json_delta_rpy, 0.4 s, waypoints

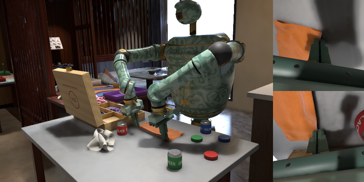R 479 -56 22, -21 1 -98, 98 -1 -21, 2. L 485 154 22, -19 1 -98, 98 0 -19, 2. Base. Camera 1170 835 437, -61 -77 -21, -78 63 -5

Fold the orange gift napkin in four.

{"right": {"position": {"x": 4.3, "y": 0.0, "z": 0.7}, "grip": 0.12}, "left": {"position": {"x": 4.0, "y": 0.1, "z": 1.2}, "rotation": {"roll": -0.2, "pitch": 0.5, "yaw": 0.0}, "grip": 0.16}, "base": {"forward": -0.1, "left": 0.0, "turn_left": 0.0}}
